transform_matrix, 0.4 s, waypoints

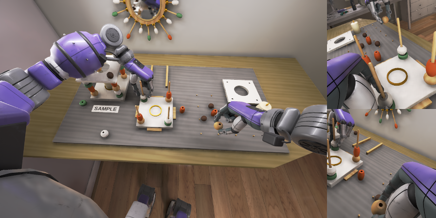R 371 -89 99, -17 28 -95, 86 51 0, 12, tips 15 28 124, 15 66 125, 7 44 67, -10 40 59. L 424 214 65, -31 -6 -95, -18 98 -1, 15, tips 15 -26 124, 15 -69 125, 6 -44 63, -10 -43 56. Base. Head 20 59. Camera 144 23 493, 48 18 -86, 34 -94 0
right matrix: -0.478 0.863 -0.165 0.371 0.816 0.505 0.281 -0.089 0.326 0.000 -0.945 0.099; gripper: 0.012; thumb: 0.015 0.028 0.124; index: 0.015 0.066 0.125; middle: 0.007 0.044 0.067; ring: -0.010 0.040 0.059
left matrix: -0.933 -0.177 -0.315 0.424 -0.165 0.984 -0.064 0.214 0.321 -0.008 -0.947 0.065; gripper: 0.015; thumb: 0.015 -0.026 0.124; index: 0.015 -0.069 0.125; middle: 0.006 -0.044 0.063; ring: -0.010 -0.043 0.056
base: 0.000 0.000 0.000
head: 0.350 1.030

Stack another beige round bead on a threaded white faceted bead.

right matrix: -0.479 0.862 -0.165 0.368 0.815 0.506 0.283 -0.001 0.328 0.001 -0.945 0.146; gripper: 0.000; thumb: 0.016 0.040 0.120; index: 0.017 0.053 0.121; middle: 0.007 0.044 0.063; ring: -0.010 0.041 0.057
left matrix: -0.881 -0.372 -0.292 0.443 -0.354 0.928 -0.113 0.218 0.313 0.003 -0.950 0.123; gripper: 0.025; thumb: 0.015 -0.020 0.124; index: 0.015 -0.074 0.125; middle: 0.006 -0.044 0.072; ring: -0.010 -0.041 0.064
head: 0.350 1.028
